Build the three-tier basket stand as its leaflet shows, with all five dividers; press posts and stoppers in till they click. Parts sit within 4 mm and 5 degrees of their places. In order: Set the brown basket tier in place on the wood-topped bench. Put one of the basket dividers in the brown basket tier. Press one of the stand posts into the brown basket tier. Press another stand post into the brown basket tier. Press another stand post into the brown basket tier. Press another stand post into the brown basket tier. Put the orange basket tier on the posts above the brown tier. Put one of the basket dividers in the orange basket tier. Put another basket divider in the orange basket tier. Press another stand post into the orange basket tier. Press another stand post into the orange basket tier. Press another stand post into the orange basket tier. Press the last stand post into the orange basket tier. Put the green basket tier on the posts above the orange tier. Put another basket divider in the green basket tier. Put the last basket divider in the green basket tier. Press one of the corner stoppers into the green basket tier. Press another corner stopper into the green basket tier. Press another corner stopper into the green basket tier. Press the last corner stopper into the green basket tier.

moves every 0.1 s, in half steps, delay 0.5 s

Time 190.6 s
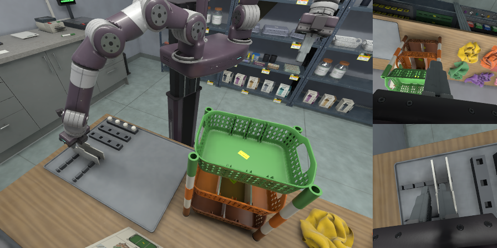C543 R381643368455587522543500590017e440535379 L594550388484593468589500455000e580464463

R502502501
hold
R502498501500500500483
hold
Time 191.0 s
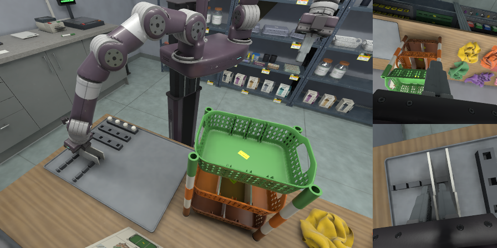C543 R381653368455587522543500590017e439546379 L594550388484593468589500455000e580464463

hold
hold
hold
hold
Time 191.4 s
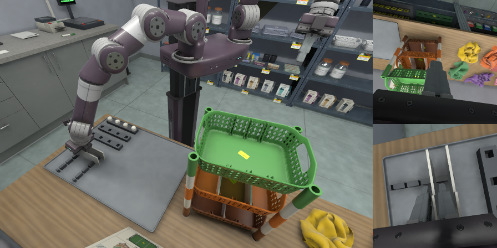C543 R381655368455587522543500590015e440548379 L594550388484593468589500455000e580464463

R500484500
R502468501
R504442500
R512418500
R526394495500496500500
R543382490501492498500
R557382485501488498500
